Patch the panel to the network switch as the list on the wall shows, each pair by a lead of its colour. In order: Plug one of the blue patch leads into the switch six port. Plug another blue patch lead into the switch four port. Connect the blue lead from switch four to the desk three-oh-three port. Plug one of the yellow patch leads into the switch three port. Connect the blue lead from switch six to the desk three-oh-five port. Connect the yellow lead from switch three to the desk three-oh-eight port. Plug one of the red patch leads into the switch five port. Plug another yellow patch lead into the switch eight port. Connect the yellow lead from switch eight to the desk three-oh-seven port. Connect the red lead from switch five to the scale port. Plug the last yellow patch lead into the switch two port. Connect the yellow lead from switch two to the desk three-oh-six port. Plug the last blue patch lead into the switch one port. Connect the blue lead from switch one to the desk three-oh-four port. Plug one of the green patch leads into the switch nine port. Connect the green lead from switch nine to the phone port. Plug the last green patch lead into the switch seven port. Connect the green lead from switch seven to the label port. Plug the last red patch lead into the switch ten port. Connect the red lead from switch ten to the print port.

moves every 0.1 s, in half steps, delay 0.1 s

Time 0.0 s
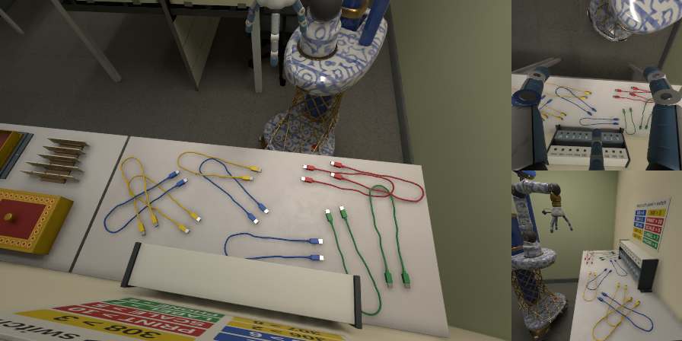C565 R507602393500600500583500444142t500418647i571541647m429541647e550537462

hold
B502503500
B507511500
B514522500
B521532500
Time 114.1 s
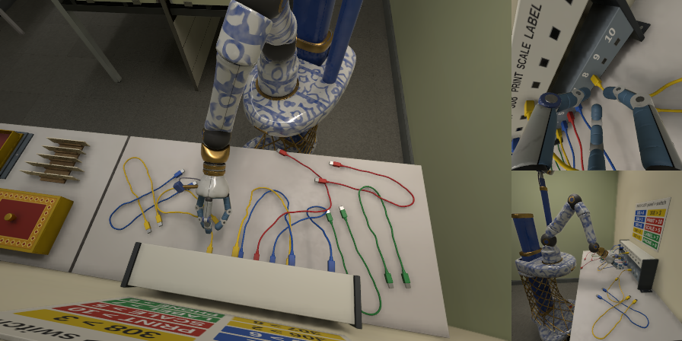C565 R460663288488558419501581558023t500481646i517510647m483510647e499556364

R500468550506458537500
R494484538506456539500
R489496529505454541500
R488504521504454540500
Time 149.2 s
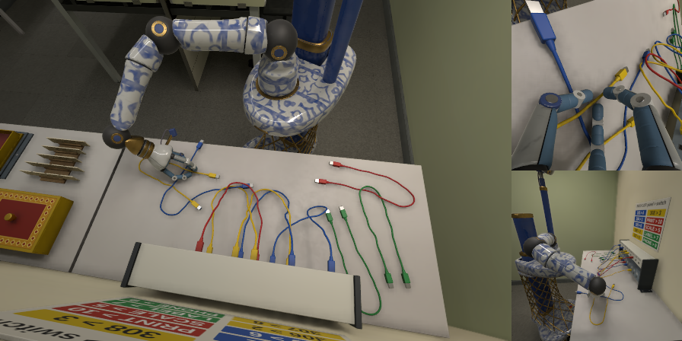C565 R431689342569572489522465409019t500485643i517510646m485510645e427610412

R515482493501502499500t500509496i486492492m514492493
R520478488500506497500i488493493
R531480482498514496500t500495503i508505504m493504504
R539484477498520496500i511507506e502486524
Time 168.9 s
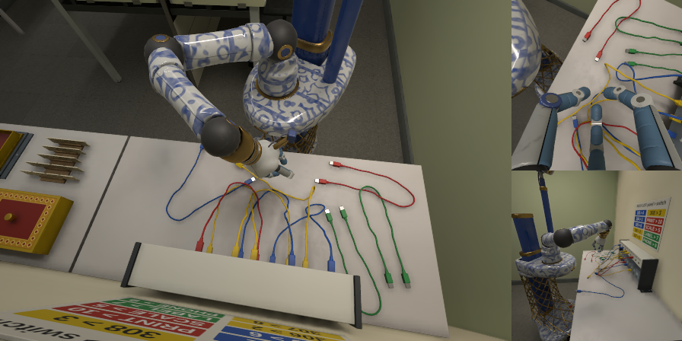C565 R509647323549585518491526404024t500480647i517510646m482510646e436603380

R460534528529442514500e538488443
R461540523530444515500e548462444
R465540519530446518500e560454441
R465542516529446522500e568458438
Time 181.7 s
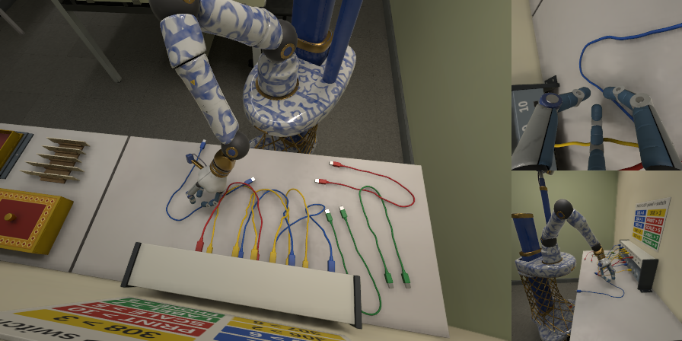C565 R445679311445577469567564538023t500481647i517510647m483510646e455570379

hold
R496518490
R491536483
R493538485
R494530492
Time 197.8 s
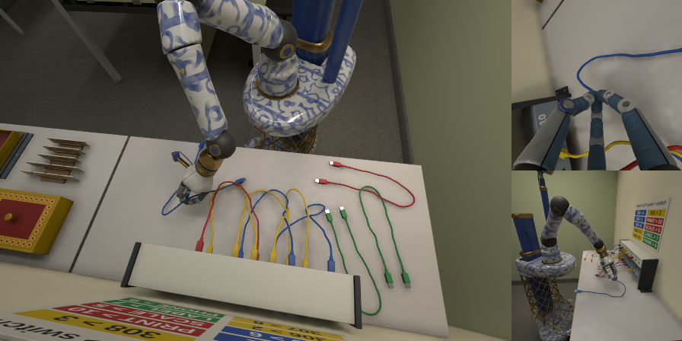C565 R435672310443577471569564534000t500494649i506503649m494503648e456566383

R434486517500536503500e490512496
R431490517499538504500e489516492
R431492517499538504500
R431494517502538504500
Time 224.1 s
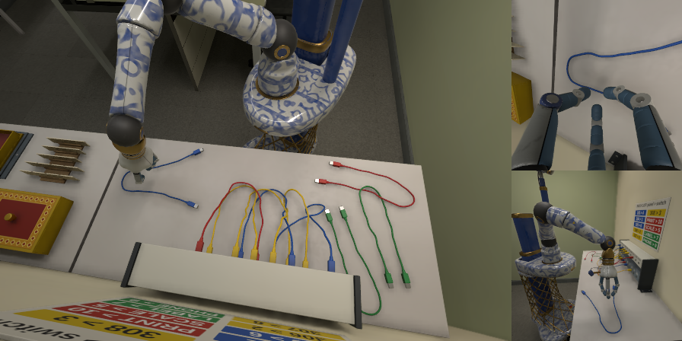C565 R401667334472596504588527460024t500481647i517510646m482510647e442574402

R552494553503510436500e470542546
R555502550511508436500
R552510550521508437500
R552524547531506441500
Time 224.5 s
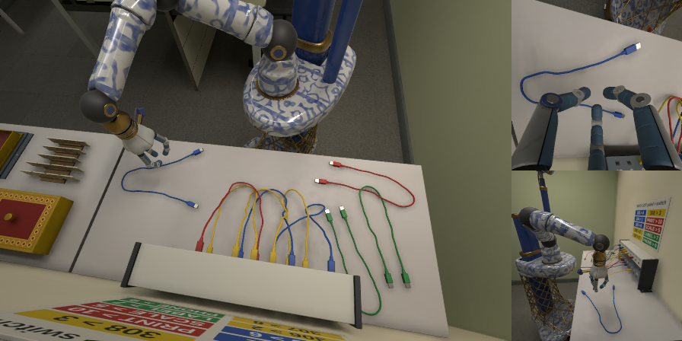C565 R414666346518598504587486454024t500481647i517510646m482511647e437581413

R549538541536504448500
R540556530536502457500
R529568519530500468500
R519558510521500481500
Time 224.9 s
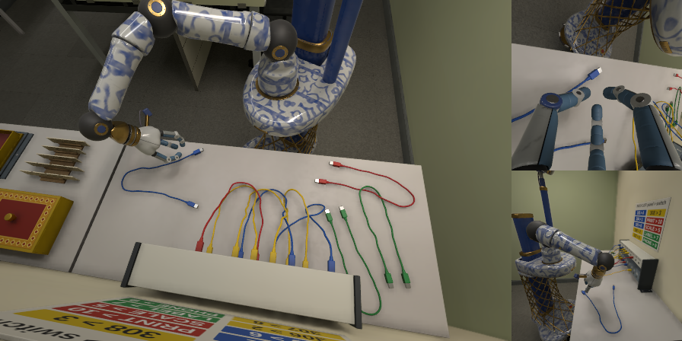C565 R425673355554581524576466444024t500481647i517510646m482511647e431595405

R511536505514500491500
R506518503
hold
hold
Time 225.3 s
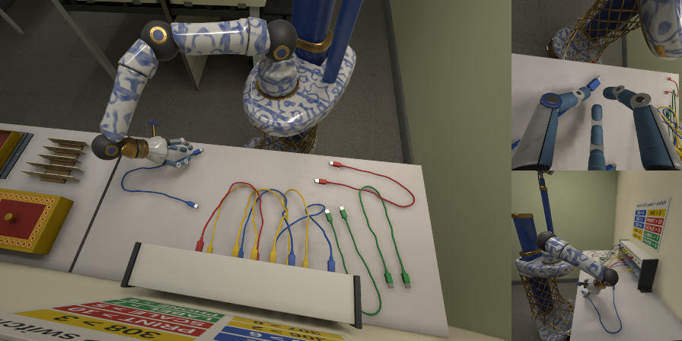C565 R428682357562572533572465440024t500481647i517510646m482511647e430605399

hold
R513512510e496504518
R524522518
R522524518497502500500
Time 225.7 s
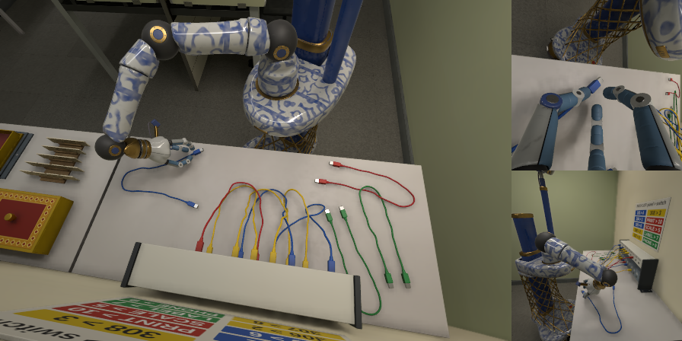C565 R430684358561572533573466440024t500481647i517510646m482511647e429605401

R516522512
R510520507
R507518504
R504512501m500499500
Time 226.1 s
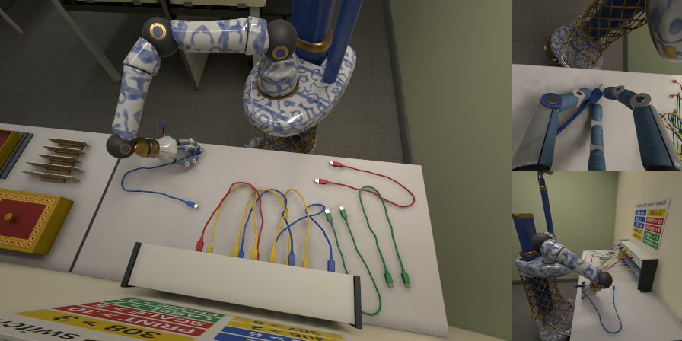C565 R433688361561572532572465440021t500483645i517510646m484511646e428606405

Rt500503501i496498500m503496500
hold
Rt500496501i496498500m498499500
Rt500495501i496498500
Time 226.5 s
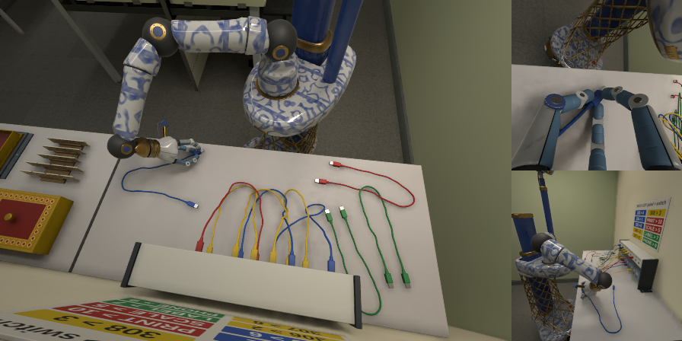C565 R433689361561572532572465440015t500487645i514508646m486511646e428606404

Ri496498500
Ri496498500
Ri496497500m497499501
Ri496497500
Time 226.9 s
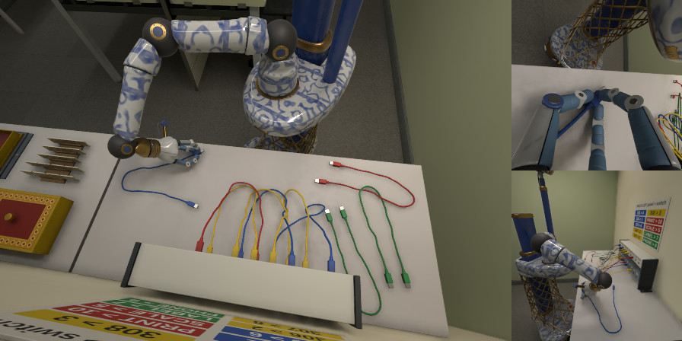C565 R433689361561572532572465440013t500486644i510506647m486511646e428606405

Ri499499499m498498500
Rt500500501i494497496m503496498
Rt500501500i493496496m505495498
Rt500501500i493496496
R500502500
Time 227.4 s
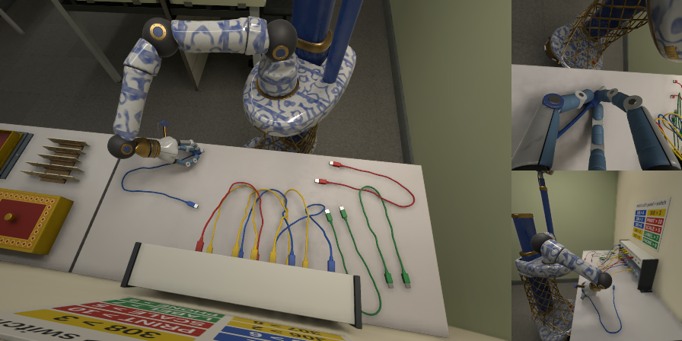C565 R433689360562572532572465440012t500486645i509505646m486510645e428606404

R500492500
R500482500t500502499m505495497
R500474500t500505498m507495496
R500472500i499499500m506495497
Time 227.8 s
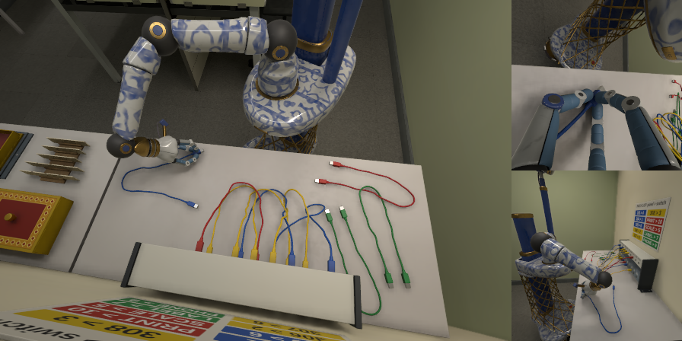C565 R433686360562572532572465440008t500485645i505503644m486509646e429604405

R500478500
R500486500t500505498
R500494500m506494497
Ri500499500m506494496
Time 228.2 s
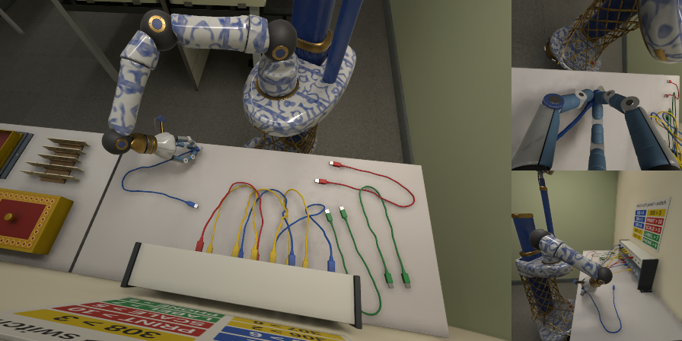C565 R433682360561572532572465440008t500486645i505503644m487509646e429601406

hold
hold
R500480503487516505500t500508496i496497498m508491494
R502458504476530510500t500509496m509490494
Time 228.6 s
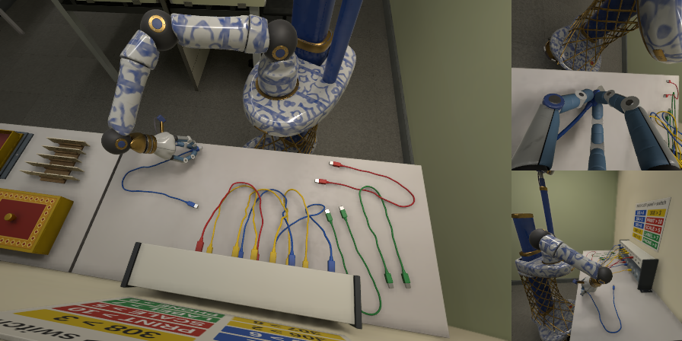C565 R434682360562573530571464440008t500486645i505502644m487509645e429599409

R504438507475530512500t500511494i494496496m511489492
R508428500480522512500t499512493i493495495m513489491e526438572
R511414494486518512500t499514493i492495495m515487490e532434553
R515398493490514510500t499513493e540428542
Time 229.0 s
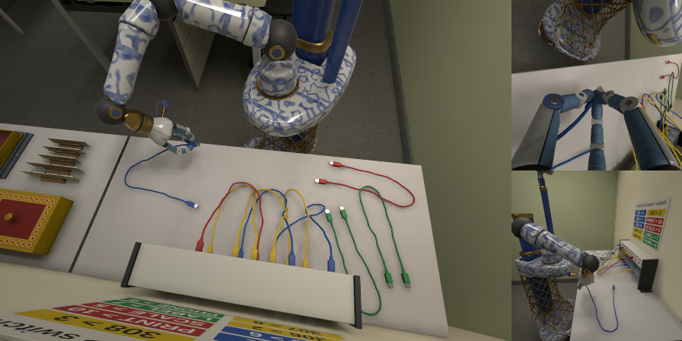C565 R435668360558582505562460432006t500487645i504502644m487508645e435584425

R518390493492512511500t499513493i493495496m515487489
R520390494493512510500t499513493
R520390494493512510500
R520392491495512511500
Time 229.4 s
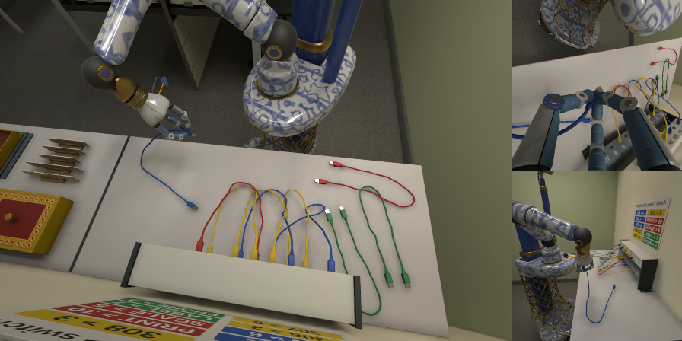C565 R438647358551586496559462429005t500487645i503501644m487508645e444571430

R520390491496512510500t499513493i495496496m514486489e560444513
R520390491496510510500e558450509
R517392491497510511500e561452503
R518390493497512511500t499514492i495496497m514485489e561454497
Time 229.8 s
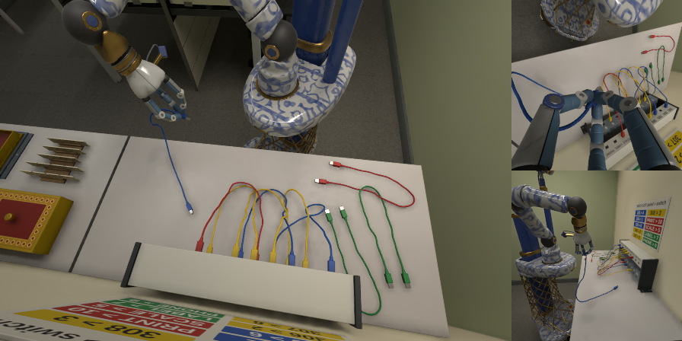C565 R442622356541590488556465425006t500486645i503501644m487508645e458557433

R520388491500512511500e559460493
R518390493500510511500
R518390490500510511500t499514492i496497497
R520392491503510511500
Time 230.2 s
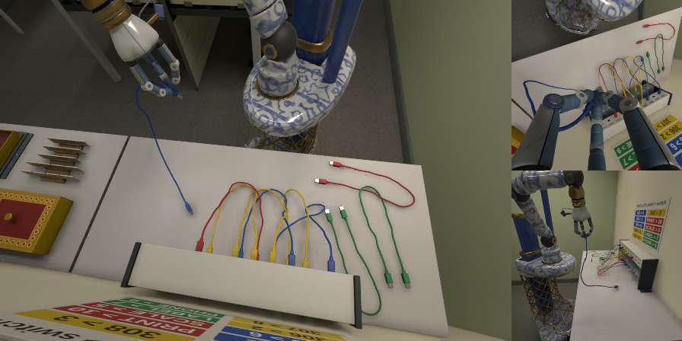C565 R446598354530594484553470421005t500486645i503501644m487508645e472548431

R521392490505512513500t499514492i497497498m515485488
R528392485503514514500t499514492
R543402478507520518500t499514492i498497499
R559418468515528522500t499514492
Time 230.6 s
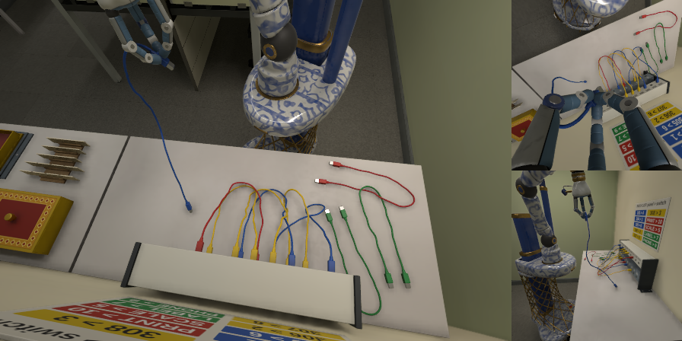C565 R451574352519597484548477415006t500487645i503501644m487508645e483542424

R577456455522536521500t499514492m515484488
R588498449526542516500t499514492
R585534452526540508500t499514492
R578556453524536501500t499514492
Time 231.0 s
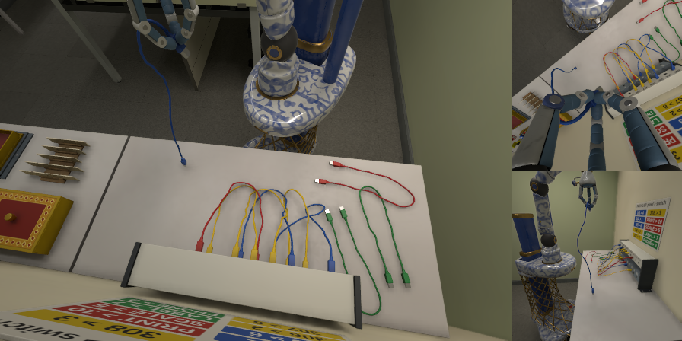C565 R466565343501600497526497403006t500486645i504501644m487508645e495539411

R570570456521534492500t499514492
R568574458517532488500t499514492
R568576458514532486500t499514492
R568576458511532480500t499514492m515483487
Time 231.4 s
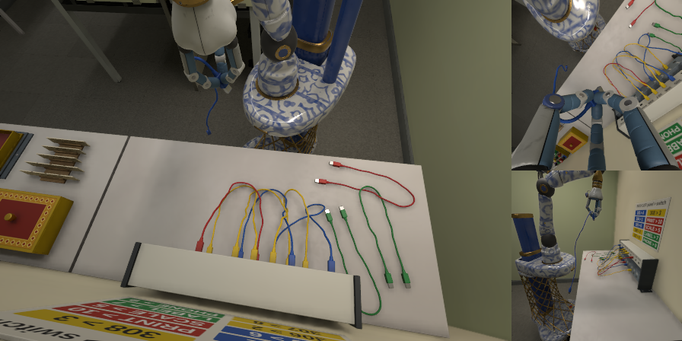C565 R483579333506599514500514401006t500486645i504501644m487508645e489541402

R567578459507532476500t499514492
R566578460501532476500t499514492e476512482
R566576460497532475500t499514493i498498499m514484488
R564574462490534473500t499514493
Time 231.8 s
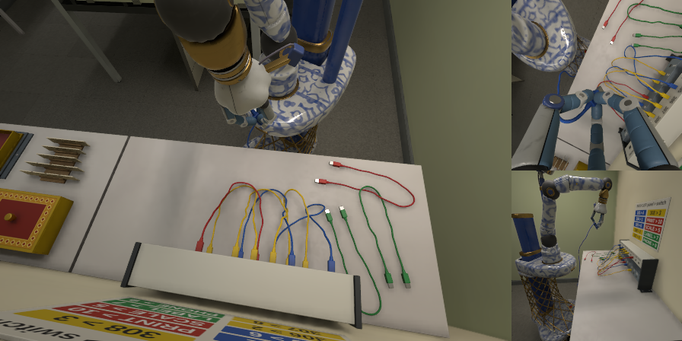C565 R498597324525595517479523405006t500486645i504501644m487508645e483544395

R566576460484536473500t499514493m515483488
R564574462481536476500t499514492
R564576462476536479500t499514491m515483487
R567578462470538482500t499514492e508492521
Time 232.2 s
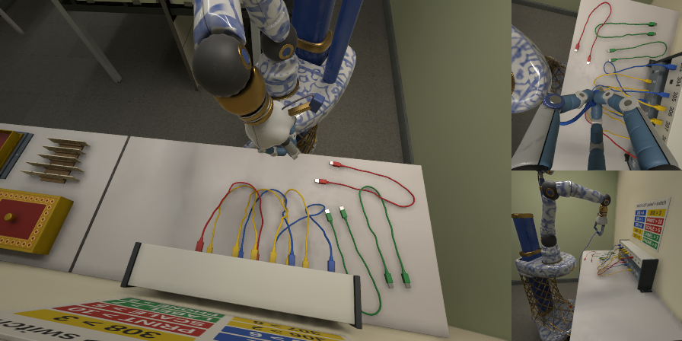C565 R514614315544590501459521411006t500486645i504501644m487508645e482545395

R567574465467538488500t499514492m514484488
R566574463466540492500t499514493
R567576462465540499500t499514493
R566572463465540505500t499514492m515483487
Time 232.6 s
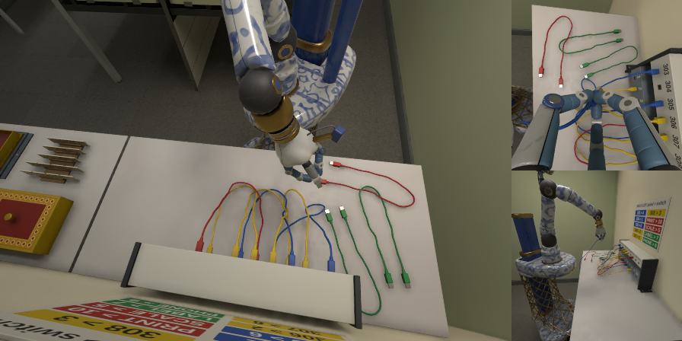C565 R532634305547581464433506426006t500486645i504501644m487508645e486543396

R557564466468538508500t499515492
R549550469472532509500t499514492
R542544468475528512500t499514492m514484488e575508445
R537546461476530516500t499514492
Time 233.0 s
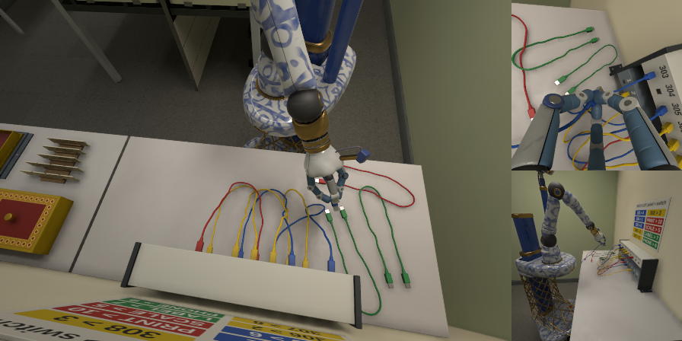C565 R544647297530573438417488446006t500486645i504501644m487507645e499544384

R529546453479530519500t499514492m515484488
R516542446482528519500t499514492
R503538439485524516500t499514492
R496534435486520514500t499514493
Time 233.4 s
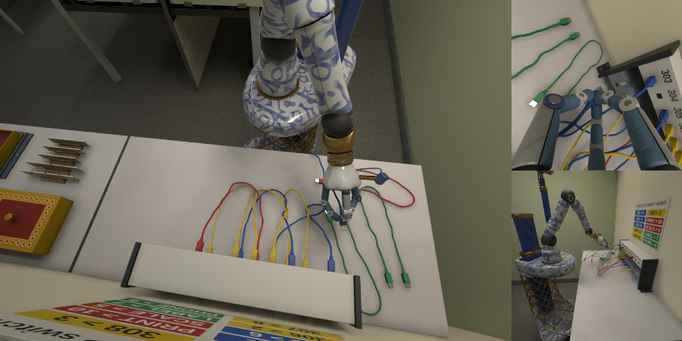C565 R549657288509566426411472464006t500486645i504501644m487508645e510550371

R489530434489518514500t499514493
R479530444493514510500t499514493
R472532460494508506500t499514492
R465532472497504503500t500510495i489495492m514492492
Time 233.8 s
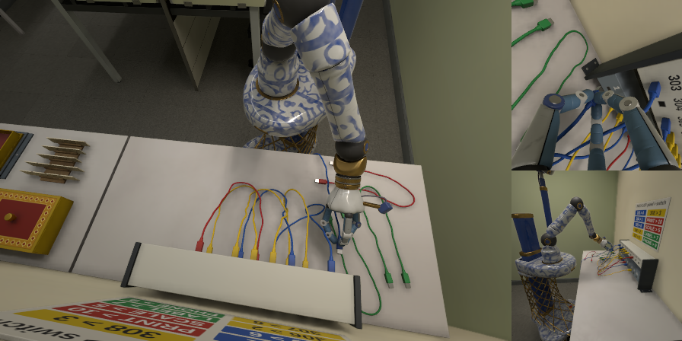C565 R546664274494561421410462478006t500486645i504501644m487507645e515560358

R463532481t500508496i491496494m511494494
R470526488
R477522492t500508497i493496495
R489510495
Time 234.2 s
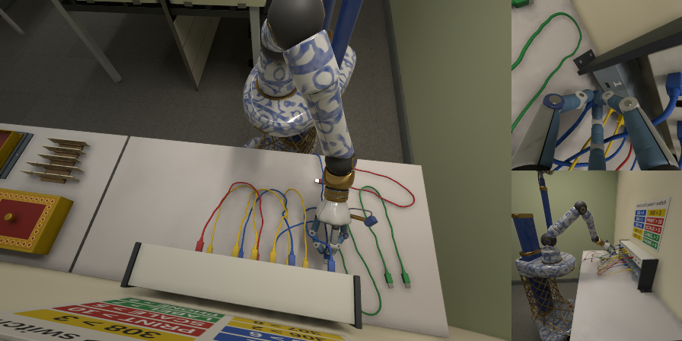C565 R539672270491560421410461480005t500486645i502501643m487509645e512567352

R496502499
hold
hold
hold
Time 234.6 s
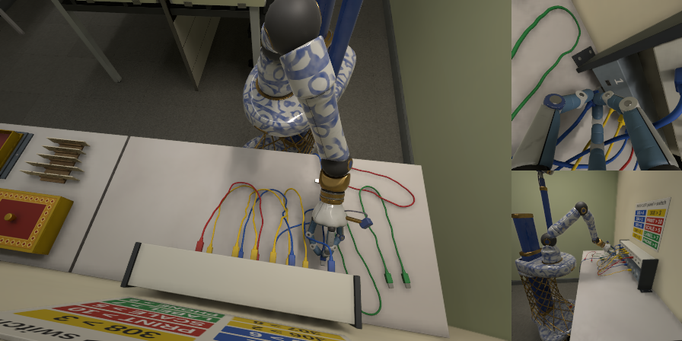C565 R538673269491560421410461480005t500486646i502501643m487509645e512567351

hold
hold
hold
hold
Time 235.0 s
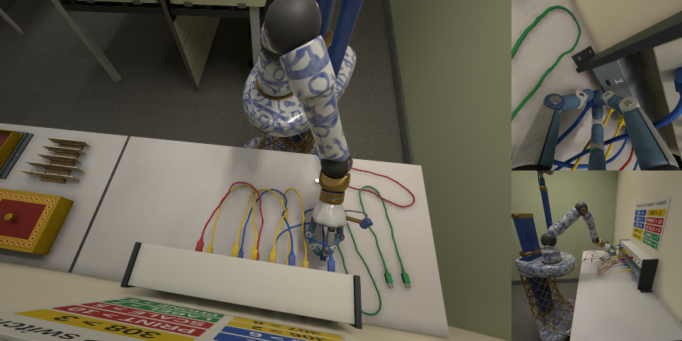C565 R538673269491560421410461480005t500486646i502501643m487509645e512567352

hold
hold
hold
hold
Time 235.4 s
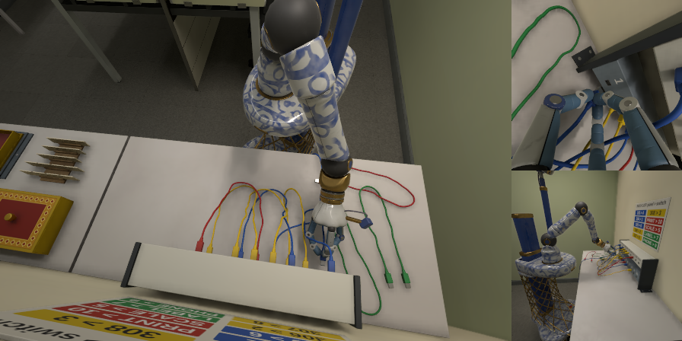C565 R538673269491560421410461480005t500486646i502501643m487509645e512567352

hold
hold
hold
hold
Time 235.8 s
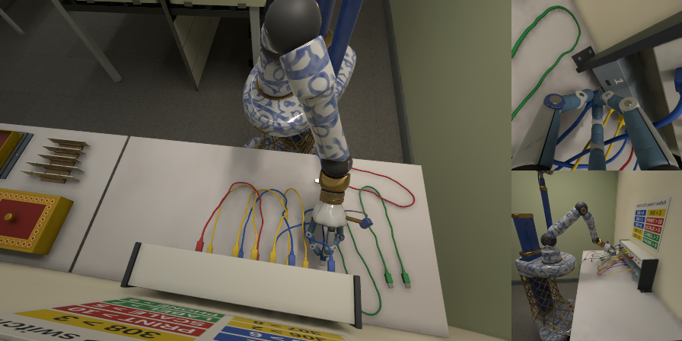C565 R538673269491560421410461480005t500486646i502501643m487509645e512567352

hold
hold
hold
hold
hold
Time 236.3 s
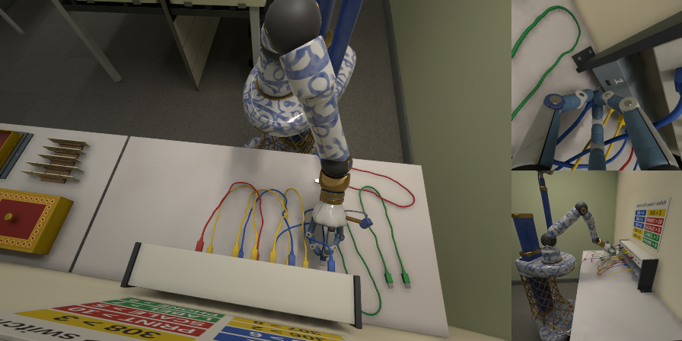C565 R538673269491560421410461480005t500486646i502501643m487509645e512567352

R496500493492500500500
R494500486483500500500
R494500483482500499500
R495500482484500499500t500510495i491495494m513491493
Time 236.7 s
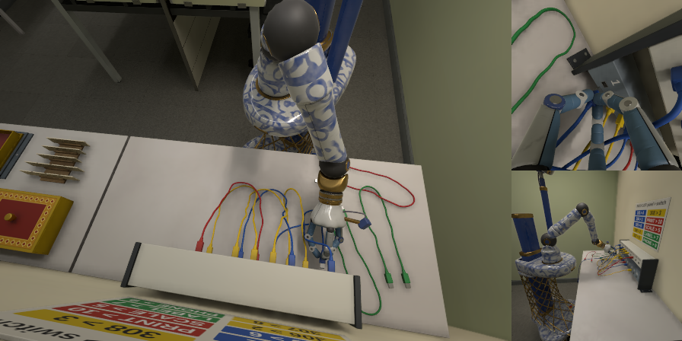C565 R537672267491553416410459484005t500486646i502501643m487509645e511570349

R497500480t500512494i489494492m515490491
R495500482t500509496i492496495m511492494
R497500489
Rt500510495i492496495m512492493
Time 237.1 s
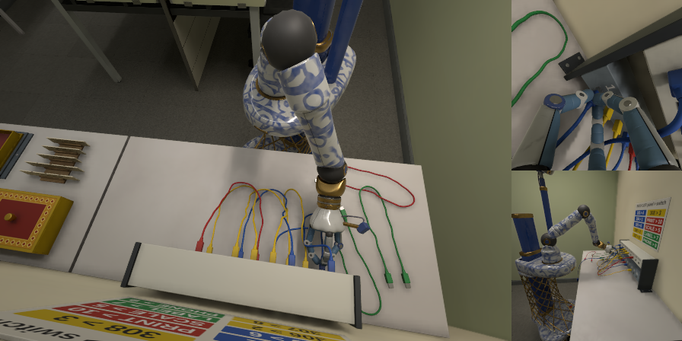C565 R536672264491550414410458485005t500486646i502500643m487509645e510572348

Rt500511495i490495494m514491492
Rt500513493i489494492m516490490
Ri488493491m517489489
Rm517489490
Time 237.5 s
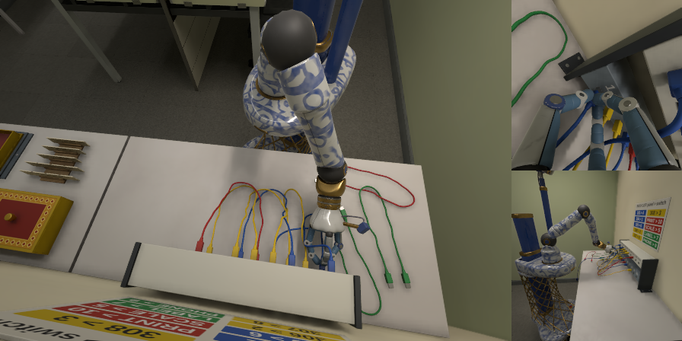C565 R536672264491550414410458485004t500486645i501500643m487509645e510572347

hold
hold
hold
hold
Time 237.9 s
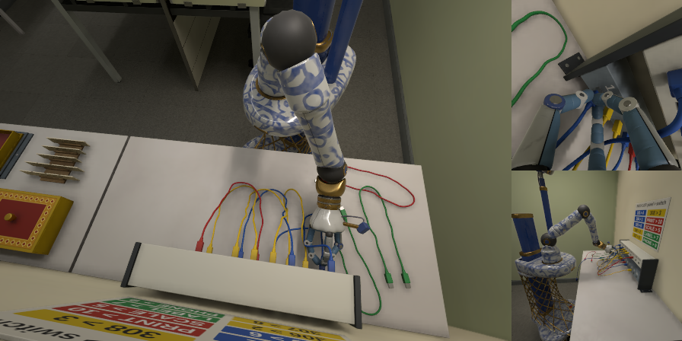C565 R536672263491550414410458485004t500486645i501500643m488508645e510572347

hold
R497502489t500516491i485492488m520487486
R497504483t500524485i476486477m530482476
R495508479t500526483i474486475m531481474
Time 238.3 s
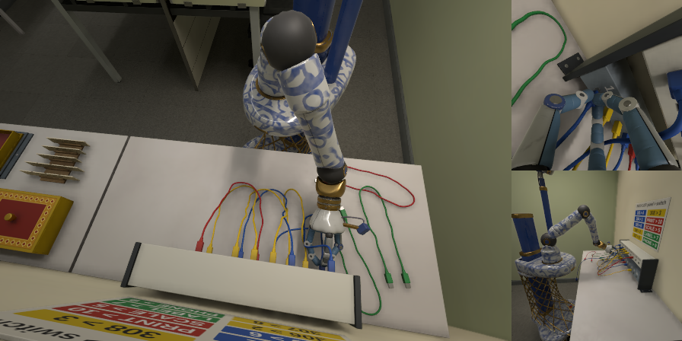C565 R536672263491550414410458485004t500487645i501500642m488508645e510572347

R492510476
R494508477i475486476m531481474
R497506480
hold
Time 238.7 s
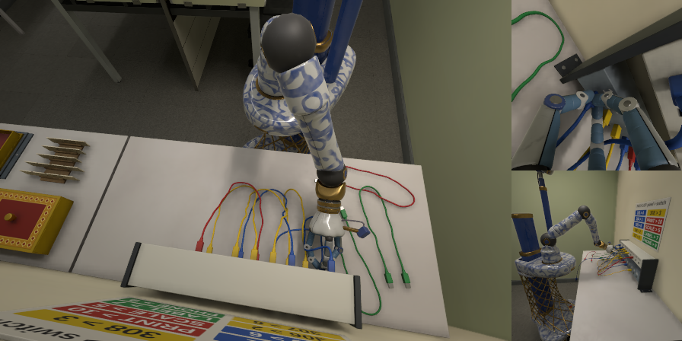C565 R536672261491549414410458485003t500487645i500500642m488508645e510573347

R495508487
hold
hold
hold
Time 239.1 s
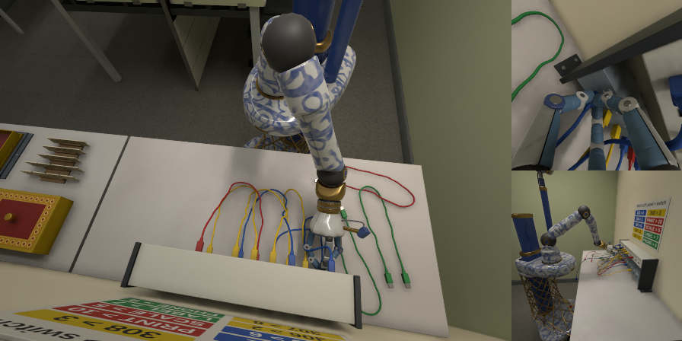C565 R536672261491549414410458485003t500487645i500500642m488508645e510573347

hold
R497504492
R498502496t500521487i480489482m527483479
R497502497t500509495i496498495m514491491
R499500499t500496501i512508504m499500500
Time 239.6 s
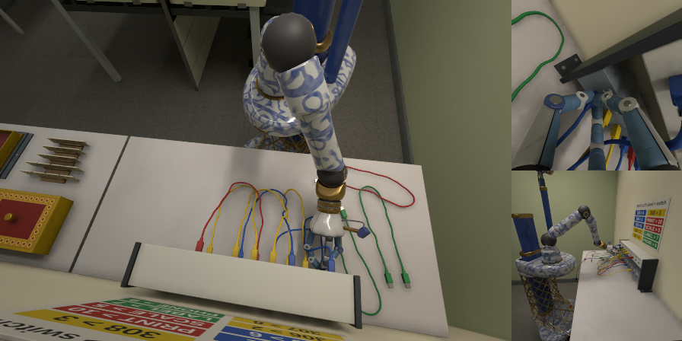C565 R536672261491550414410458485003t500487645i500500642m488508645e510573347

R499500504t500493501i517510505m495502501
R500498511t500493502i519512507m495502502
R503498517i515509504m495501501
R503498517t500499501i510506502m496501501
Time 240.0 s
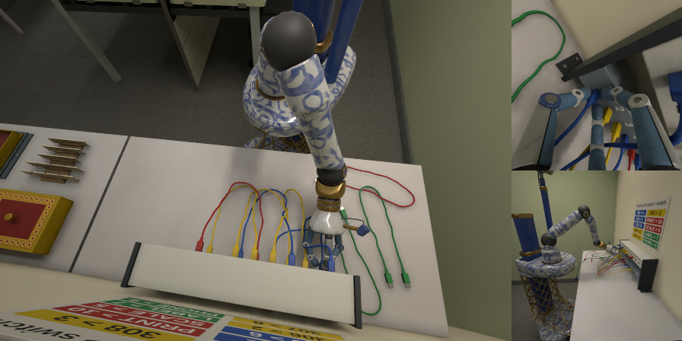C565 R536672263491550414410458485023t500480647i516510647m484510646e510572347

R500500511t500501500i506504501m496501501
Ri503502501
Ri500500499
Ri498499499m499500500
R500498503i497498499
R502490518i496498500m499499500
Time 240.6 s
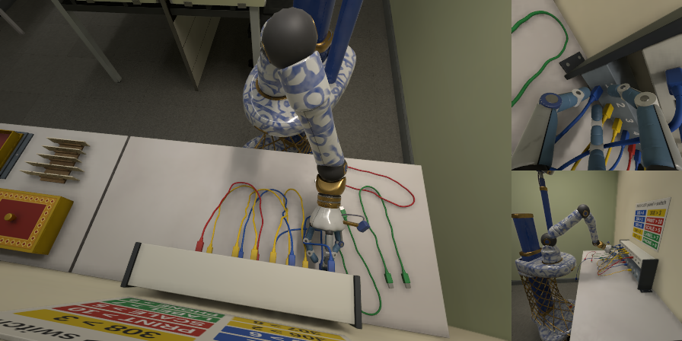C565 R536672264491550414410458485029t500480647i523513647m482511647e510571348

R505480538i496498500m499499500
R508470552i496498500m500499500
R511464561
R513458570m501500500
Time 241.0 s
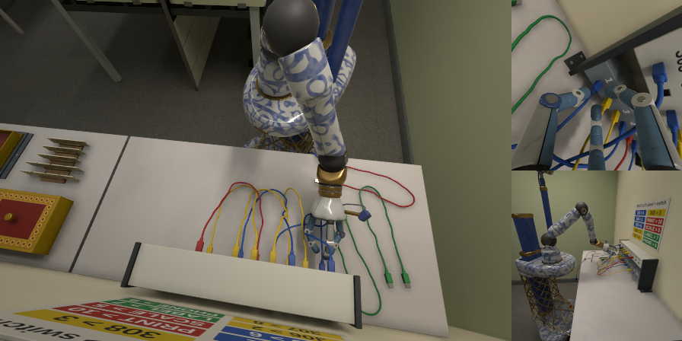C565 R537668272491550414410458485026t500480647i519511647m481510647e511566352

R516452582m501500500
R514450583
R513454576500500500500m501500500
R511466558
